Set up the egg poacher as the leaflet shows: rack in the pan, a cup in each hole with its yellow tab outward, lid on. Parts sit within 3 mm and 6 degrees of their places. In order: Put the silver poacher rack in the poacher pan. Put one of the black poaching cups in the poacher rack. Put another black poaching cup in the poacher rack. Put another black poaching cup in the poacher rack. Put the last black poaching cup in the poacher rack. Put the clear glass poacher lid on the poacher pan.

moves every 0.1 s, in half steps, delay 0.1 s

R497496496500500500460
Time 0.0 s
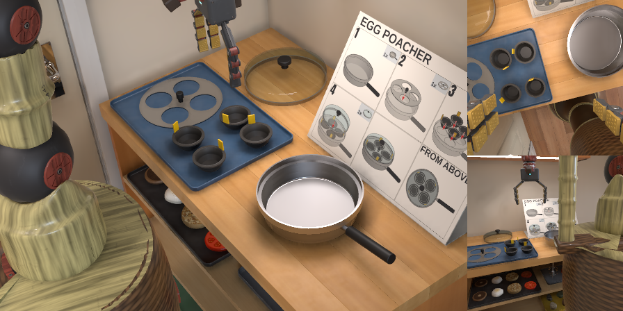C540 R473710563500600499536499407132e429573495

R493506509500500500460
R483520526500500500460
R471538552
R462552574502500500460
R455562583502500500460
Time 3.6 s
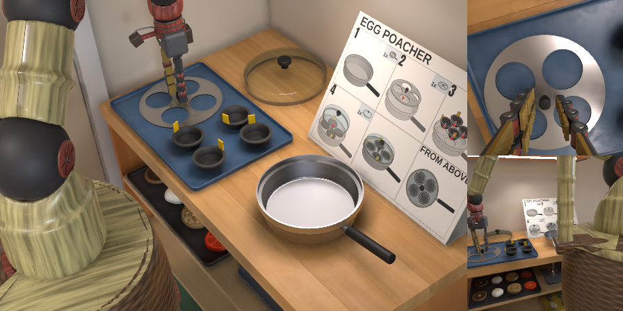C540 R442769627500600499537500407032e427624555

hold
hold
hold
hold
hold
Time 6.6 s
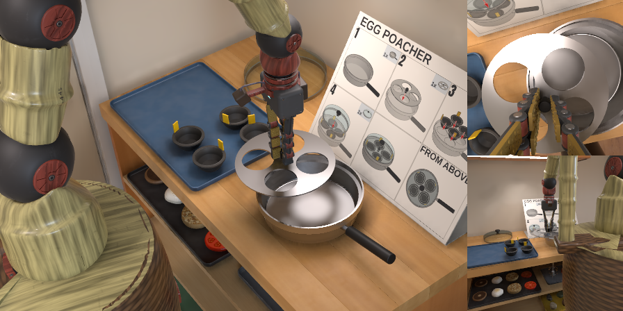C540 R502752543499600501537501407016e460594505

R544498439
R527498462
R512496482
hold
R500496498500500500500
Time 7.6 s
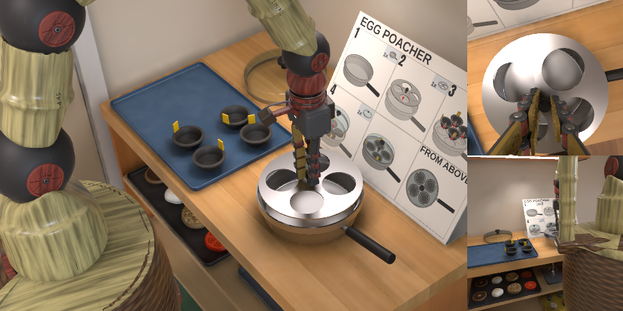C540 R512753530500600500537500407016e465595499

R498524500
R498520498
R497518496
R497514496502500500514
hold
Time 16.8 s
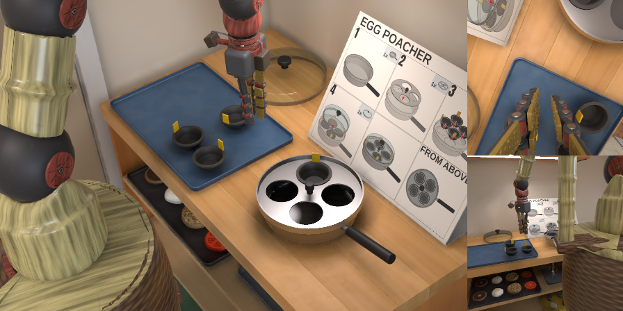C540 R483754583501600499451500413018e449601526

R430506562502516502500
R447504544502512502500
R473500522502508502500
hold
hold
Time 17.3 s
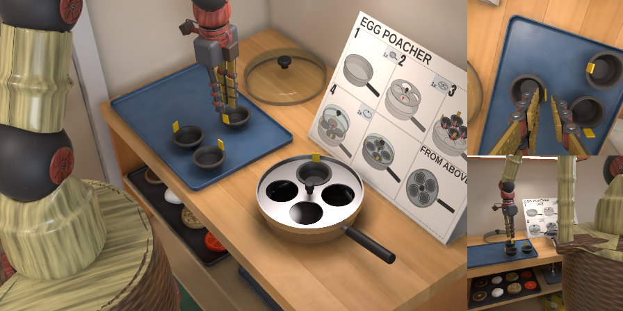C540 R469755595500600500441500419018e441604534

R499496496
hold
R497504496
R499518496
R499530494
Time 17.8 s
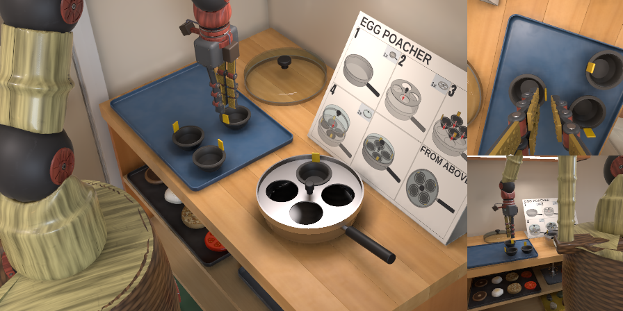C540 R469756595500600500441500419018e441604534

R499534496
R499526496500498500482
R499516496
hold
hold
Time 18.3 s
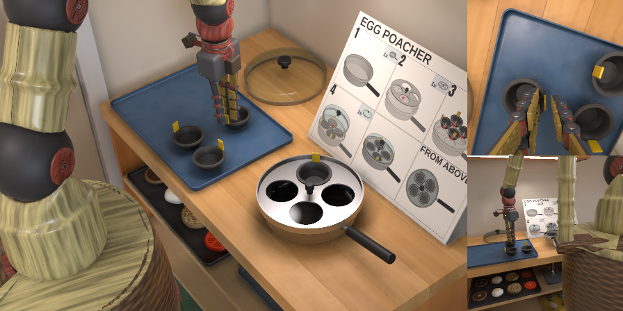C540 R470763595500600500441499419018e443609537

hold
hold
hold
hold
R498486498
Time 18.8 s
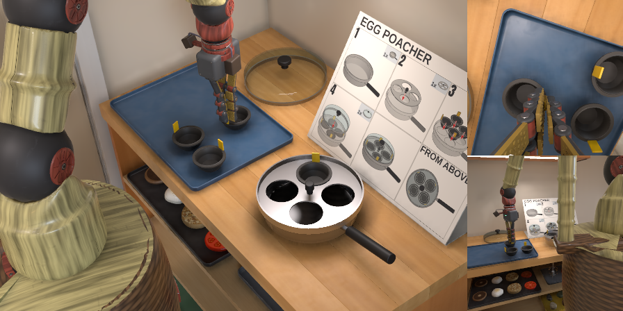C540 R470763594500600500441500419002e443609537

R498464498
R499434496
R501408492500496500500
R509404475500492500500
R523418444500490500500
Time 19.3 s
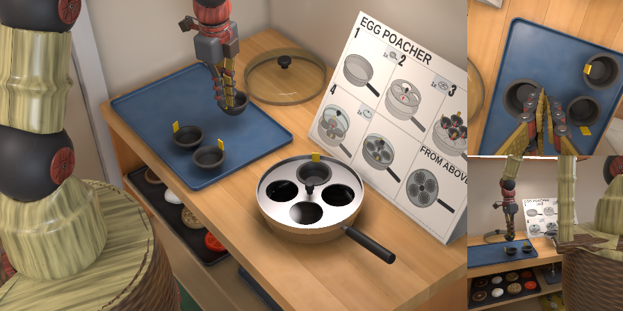C540 R470750594500600501443501418002e441602532

R535448416498488500500
R543474401498486500500
R544494397498486500500
R544502395498486500500
R542502395498486498500
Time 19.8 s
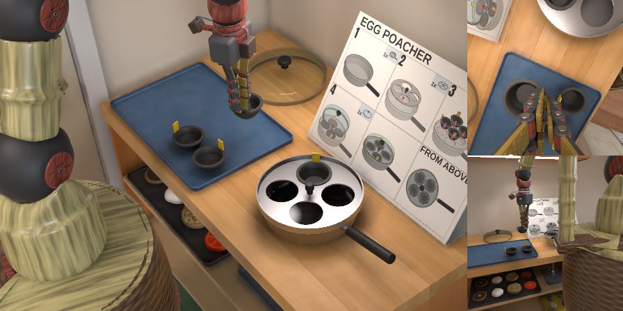C540 R479741572499600501452500412002e443591517

R542502393498486498500
R542500393498486498500
R544500395498486498500
R544502395500486498500
R544502395500486498500
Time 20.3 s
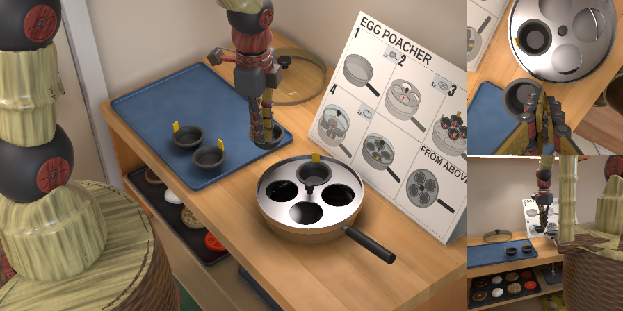C540 R490742547500600501463500407002e448587504

R544500393498486498500
R544500395498486498500
R544502395498486498500
R544502395498486500500
R540502406498488498500
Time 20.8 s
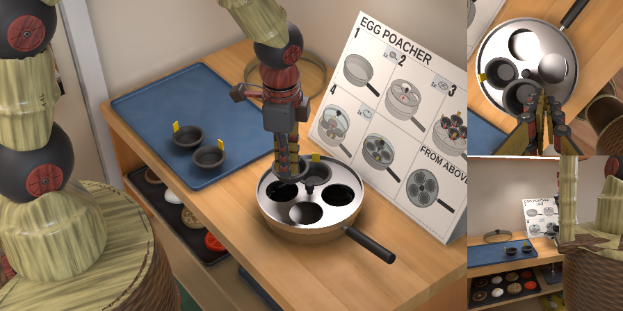C540 R502743521500600501475501403002e453585491

R532500425498490498500
R520500451
hold
R501498494
hold
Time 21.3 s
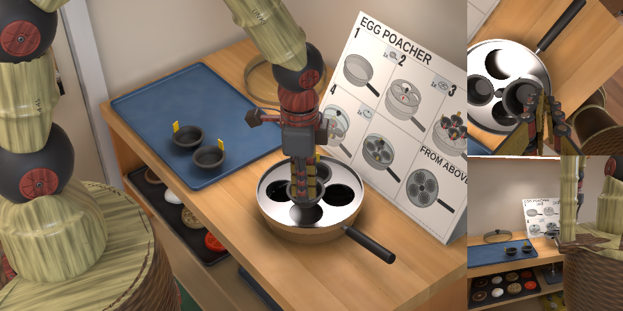C540 R507744507500600501480501402002e457585484

hold
R498516500
R498538502498500502500
R498560500
R500566500
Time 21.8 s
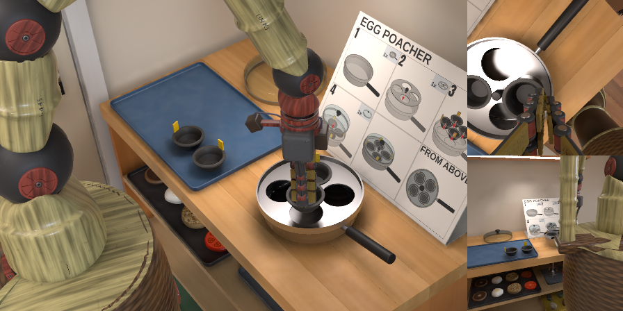C540 R507749508499600499480499402002e460587486

R497552496
R495532497500500498512
R497512496
hold
R500498498502500500500
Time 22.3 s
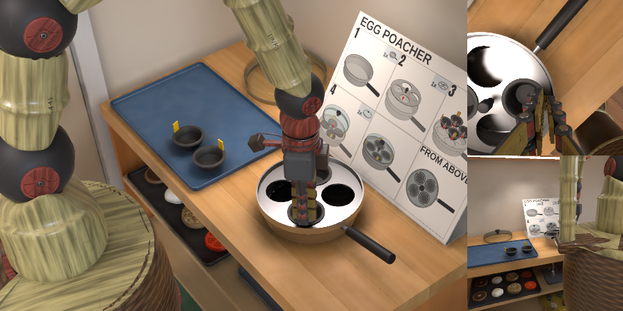C540 R507759508499600499480498402008e467595490

hold
hold
hold
hold
R497474496
R494454503500498500500
